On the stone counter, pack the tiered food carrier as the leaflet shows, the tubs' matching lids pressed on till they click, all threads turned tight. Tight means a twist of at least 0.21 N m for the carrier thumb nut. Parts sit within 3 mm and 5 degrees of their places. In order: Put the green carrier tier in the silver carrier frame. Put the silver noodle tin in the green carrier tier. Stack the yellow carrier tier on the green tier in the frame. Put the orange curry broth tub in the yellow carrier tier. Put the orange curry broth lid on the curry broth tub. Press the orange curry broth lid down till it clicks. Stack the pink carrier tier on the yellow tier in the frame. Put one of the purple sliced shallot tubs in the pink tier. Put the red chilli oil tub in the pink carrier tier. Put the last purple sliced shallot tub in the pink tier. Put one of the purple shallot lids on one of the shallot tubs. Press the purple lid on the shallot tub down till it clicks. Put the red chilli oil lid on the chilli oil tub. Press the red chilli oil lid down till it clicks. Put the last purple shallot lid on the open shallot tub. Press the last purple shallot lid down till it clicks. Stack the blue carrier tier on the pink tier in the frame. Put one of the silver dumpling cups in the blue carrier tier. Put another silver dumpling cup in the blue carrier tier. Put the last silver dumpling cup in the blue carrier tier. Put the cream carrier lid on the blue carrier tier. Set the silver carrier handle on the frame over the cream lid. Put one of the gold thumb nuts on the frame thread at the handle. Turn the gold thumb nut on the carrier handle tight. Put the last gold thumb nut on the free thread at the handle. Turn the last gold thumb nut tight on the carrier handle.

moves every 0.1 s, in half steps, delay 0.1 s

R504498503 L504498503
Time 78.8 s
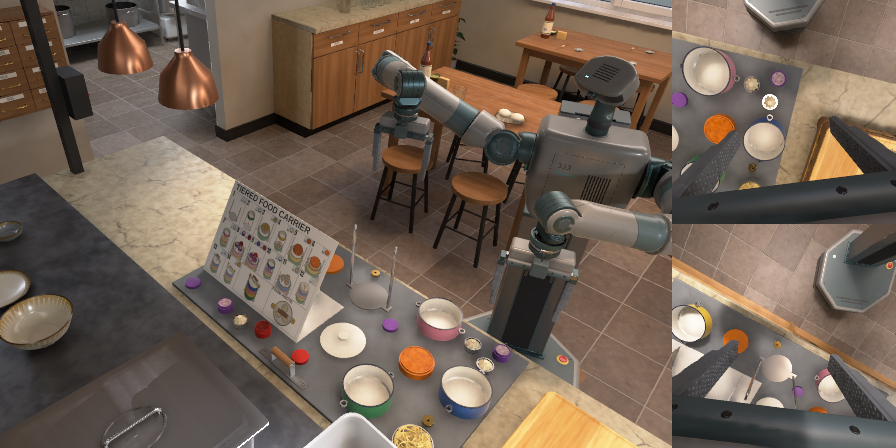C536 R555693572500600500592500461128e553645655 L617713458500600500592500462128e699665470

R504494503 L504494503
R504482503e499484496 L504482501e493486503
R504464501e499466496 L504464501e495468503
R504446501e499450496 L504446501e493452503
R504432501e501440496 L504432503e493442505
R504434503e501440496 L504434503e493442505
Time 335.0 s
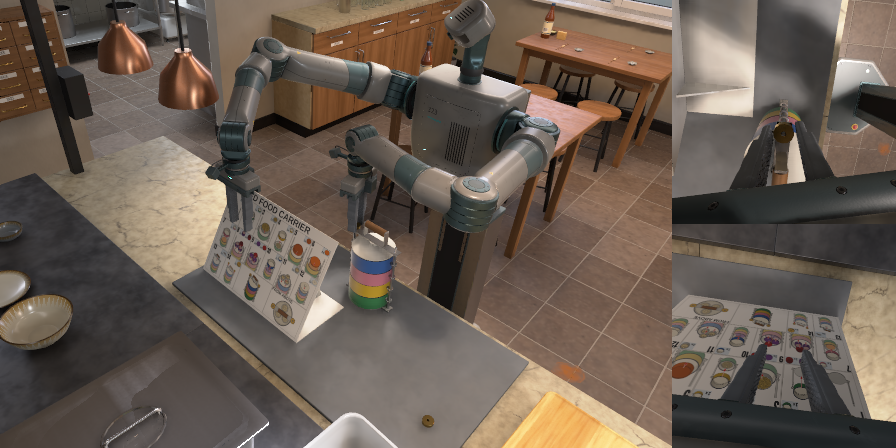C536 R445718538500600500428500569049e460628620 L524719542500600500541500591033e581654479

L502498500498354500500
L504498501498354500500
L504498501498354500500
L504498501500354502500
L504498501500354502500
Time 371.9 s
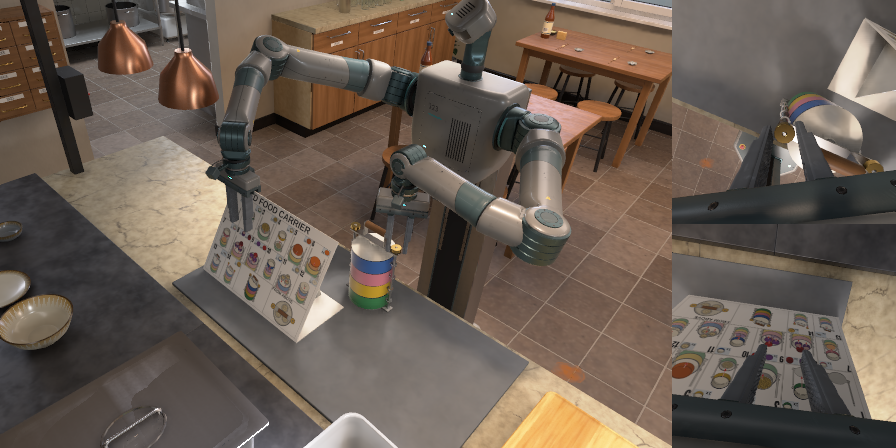C536 R445718538500600500428500569049e460627620 L551719517500600500401500517033e615662462

L502498502500498500488
hold
hold
hold
L504498503500500500493
L504498503500500500504
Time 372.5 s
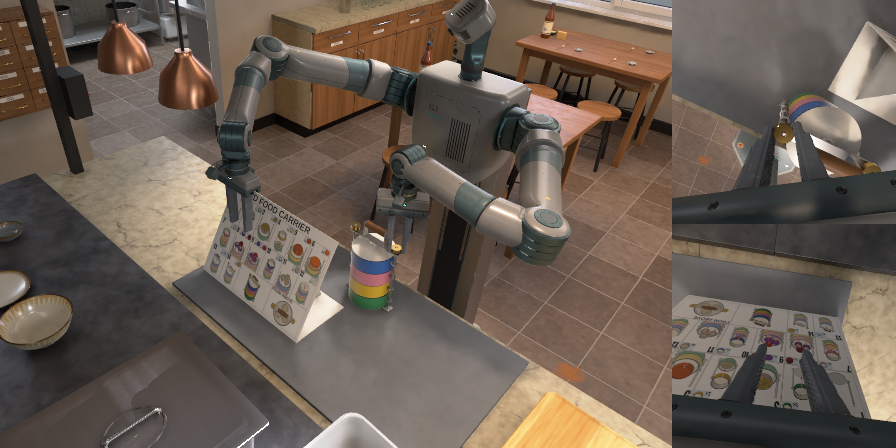C536 R445718538500600500428500569049e460627620 L550719517500600500401500515026e614662462

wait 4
L504498501500546500500
L504498501500594500500
L504498501500630500500e500500500
L504498503500644500500
L504498501500646500500
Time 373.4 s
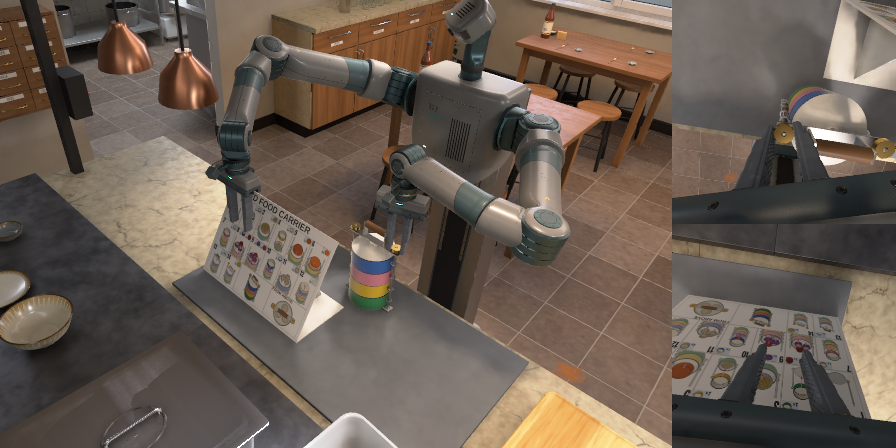C536 R445718538500600500428500569049e460627620 L550719517500600500414500552026e614662462

L504498501500648500500
L504498501500648500500
L504498501500648500500e500498500
L504498501500648500500
L504498501502648500500
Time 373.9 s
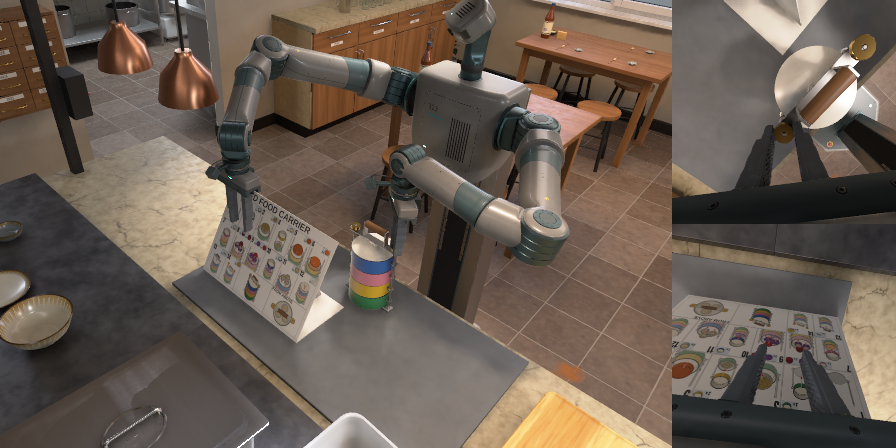C536 R445718538500600500428500569049e460627620 L550719517500600500500500600026e614662462

L504498501502648500500
L504498501502648498500
L504498501500646498500
L504498501500646498500
L504498501500646498500e502500498
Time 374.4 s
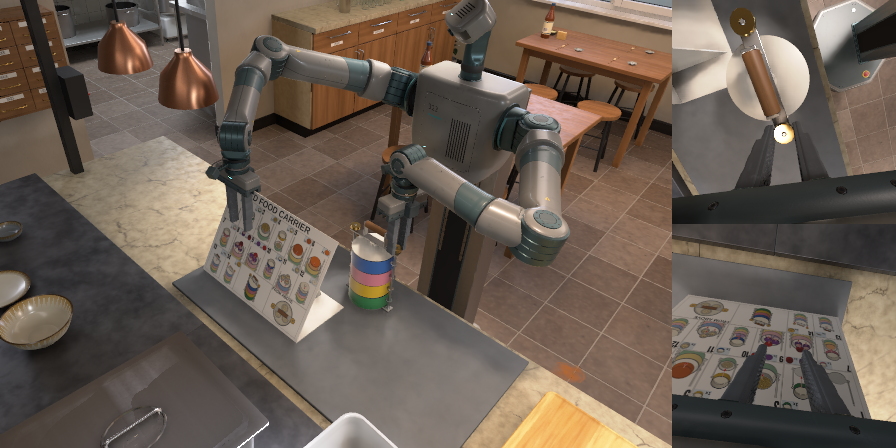C536 R445718538500600500428500569049e460627620 L550719517500600500587500550026e614663462

L504498501500646498500
L504498499500646498500
L504498499500646498500
L504498501500646498500
L502498500500646498500
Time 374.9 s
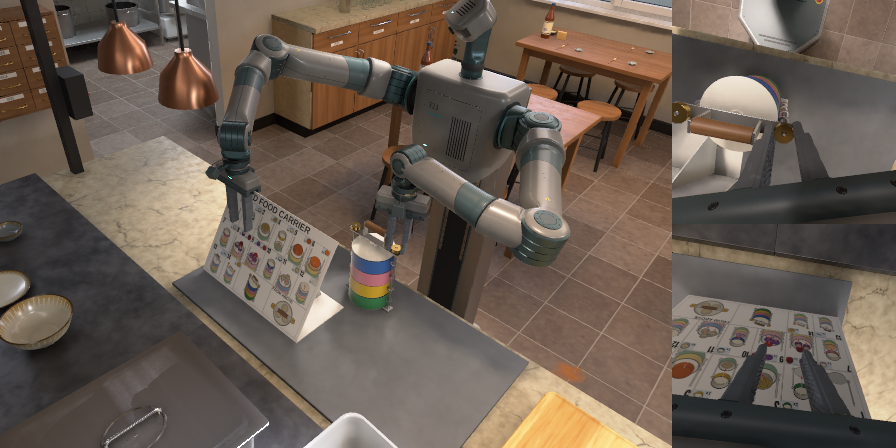C536 R445718538500600500428500569049e460626620 L550719517500600500587500451026e615663462

L502498500500646498500
L502498500500646500500
L502498500500646500500e498496500
L502498500500642500500
L502498500500614500500
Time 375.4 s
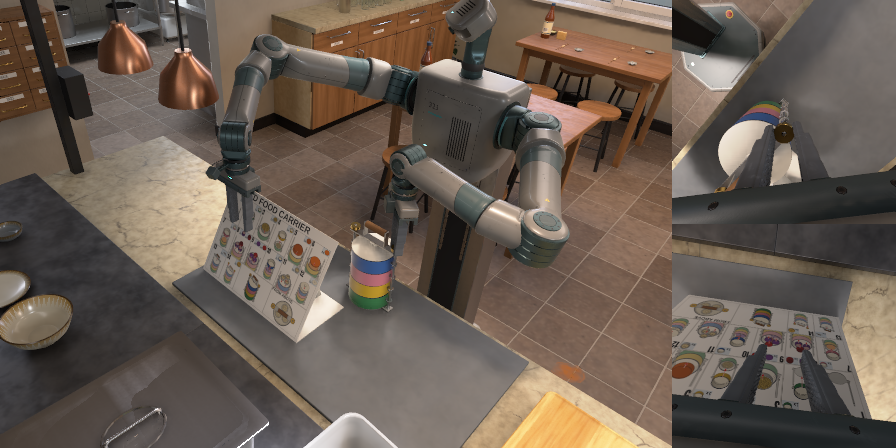C536 R445718538500600500428500569049e460626620 L550719517500600500502500400026e614663463

L502498500500574500510
L502498500500498500507
L502498500500430500500
L504500503500382500500
L504500503500362500500
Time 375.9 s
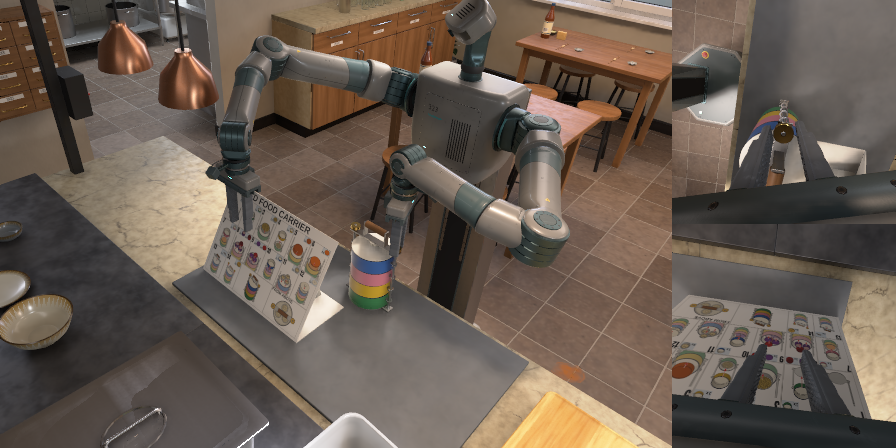C536 R445717538500600500428500569049e460627620 L550719517500600500467500406033e614663462

L504500503500356500500e502500500
L502498502500354500500
L502498502498354500500
L502500502500354500500
L502498500500354500500e500498500
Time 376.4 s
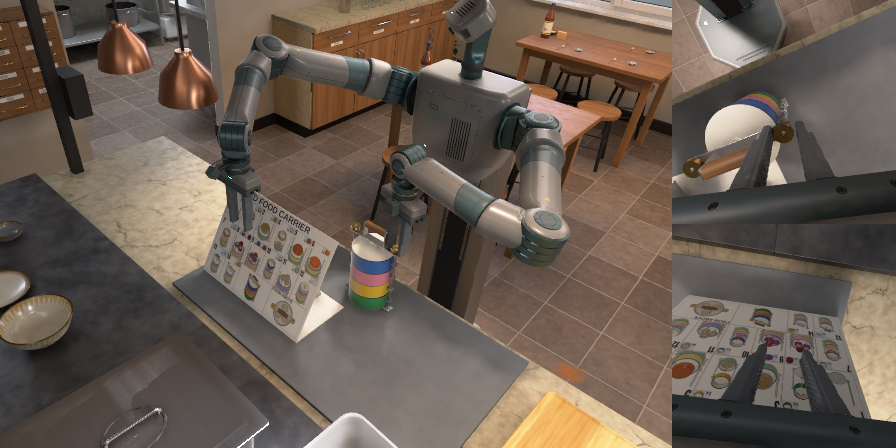C536 R445717538500600500428500569049e460626620 L551719517500600500562500421033e614663462

L502498500500354500500
L502498500498354500500
L502498502498354500500
L502498502498354500500
L502498502500354502500e504500499
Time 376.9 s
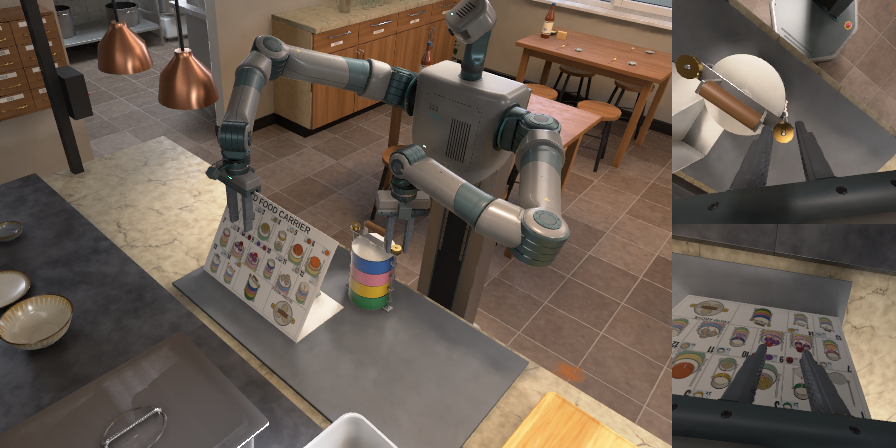C536 R445718538500600500428500569049e460627620 L550719517501600500599499513033e614663462

L504498501500354502500
L504498501500354502500
L504500501500354500500
L502498502500354500500e500500500
L502498502500354500500
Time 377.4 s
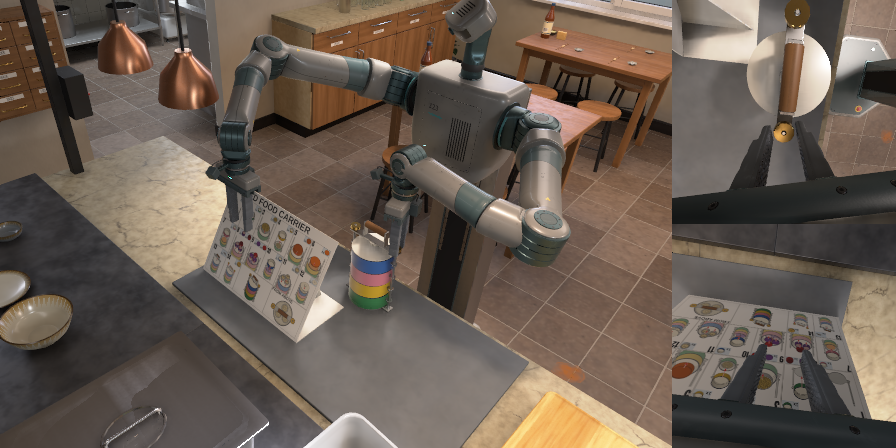C536 R445718538500600500428500569049e460627620 L551719517500600500539500592033e615663462

L502498502498354500500
L502500502498354500500e500496498
L502500500498354500500
L502498500500354500500
L502496500500354500500
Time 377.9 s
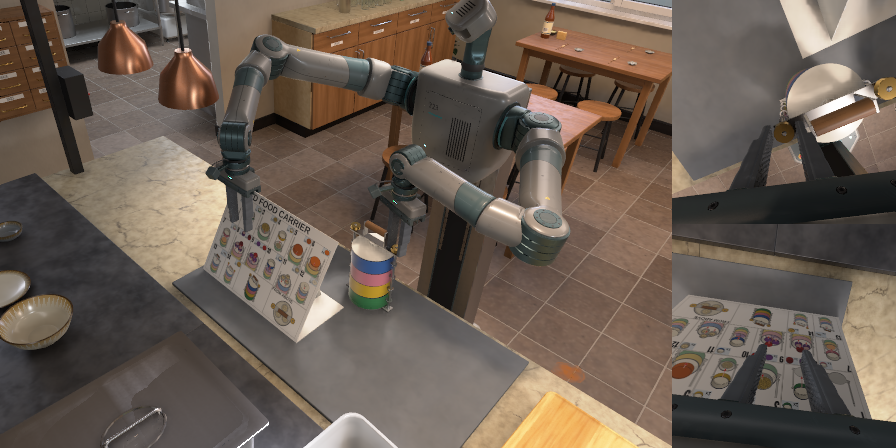C536 R445718538500600500428500569049e460627620 L550719517500600500441500580033e614662462

L502496502500354500500
L502498502498360500500
L502500502498388500500
L502500500498424500500e498494500
L504498501500460500500
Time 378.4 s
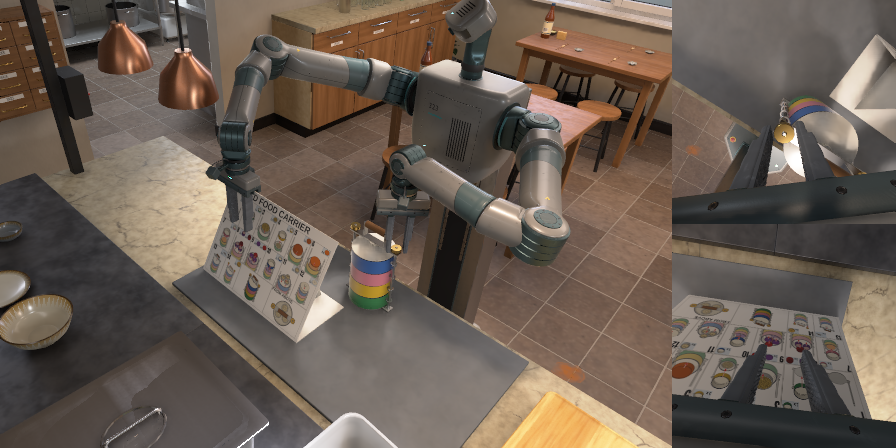C536 R445718538500600500428500569049e460627620 L550719517500600500400500494033e614662462

L504498501500482500500
hold
L502498502500498500488
hold
hold
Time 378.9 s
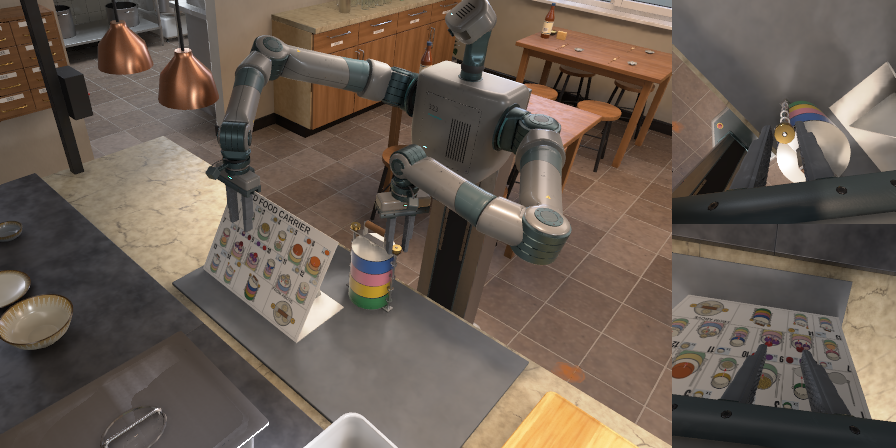C536 R445717538500600500428500569049e460627620 L551719517501600500403501476031e614661462

hold
hold
L502498502500502500493
L502498502500502500504
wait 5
L502498502500546500500
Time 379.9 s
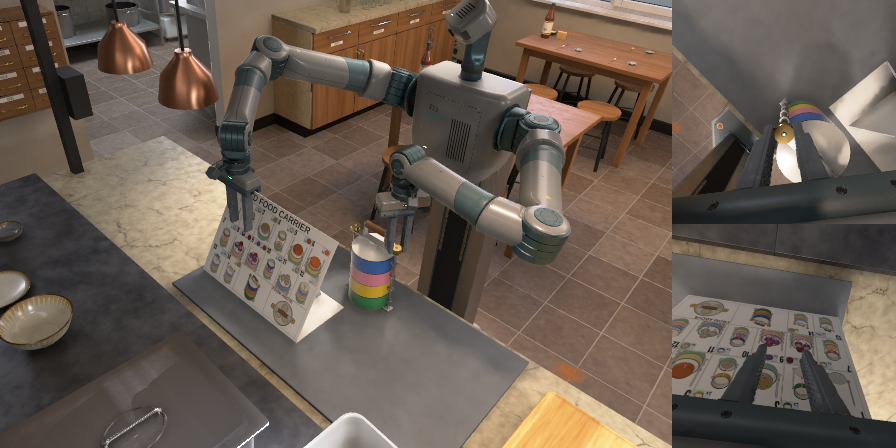C536 R445718538500600500428500569049e460627620 L550719517501600500403501477026e614661462

L502498502500592500500
L502498502500628500500
L504498503500640500500
L504498503502644500500
L504498501502646500500
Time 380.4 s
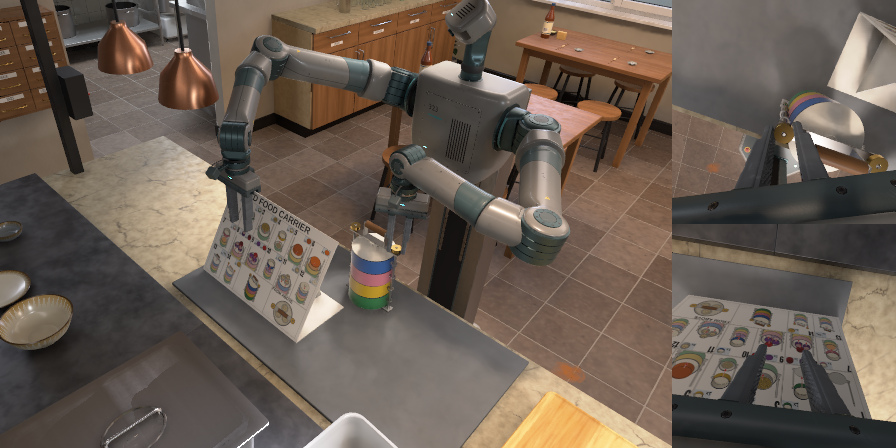C536 R445718538500600500428500569049e460627620 L550719517500600500406501535026e614662462

L504498501502646500500e500500502
L504498501502646500500
L504498501502646500500
L504498501502646500500
L504498501502646498500
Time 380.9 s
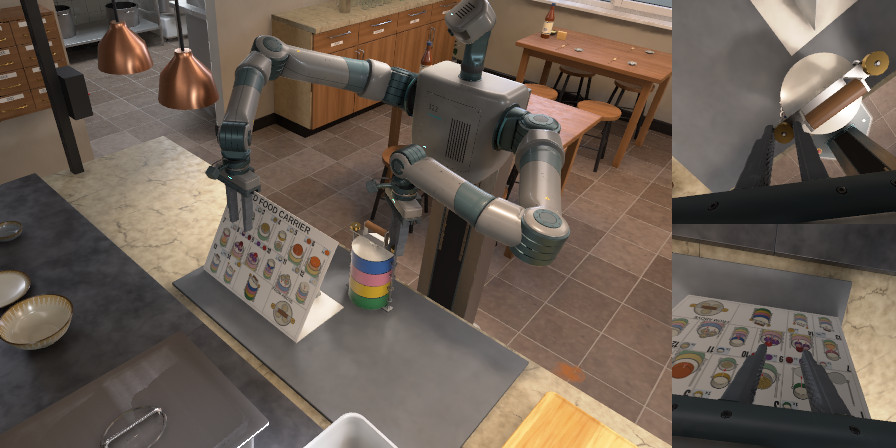C536 R445718538500600500428500569049e460627620 L550719517500600500482500598026e614662462

L504498501500646498500e502500498
L504498501500646498500
L504498501500646498500
L504498501500646498500
L504498501500646498500
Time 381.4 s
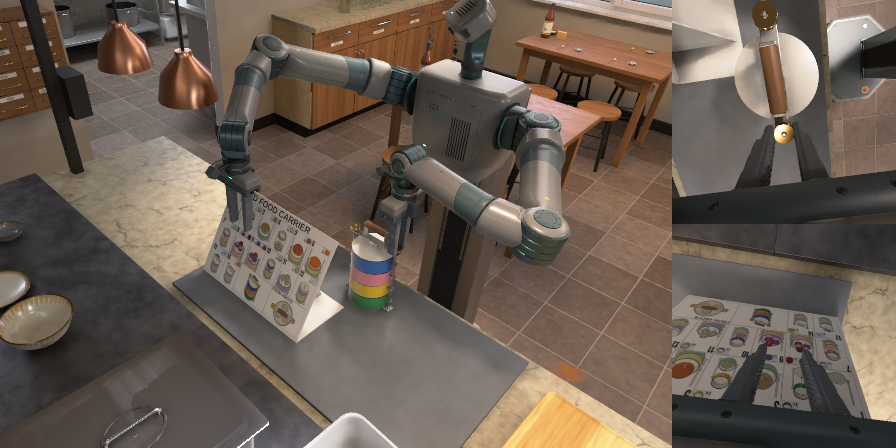C536 R445717538500600500428500569049e460626620 L550719517500600500576501565026e614662462

L504498501500646498500
L504498501500646498500
L502498500500646498500
L502498500500646498500e500498498
L502498500500646498500
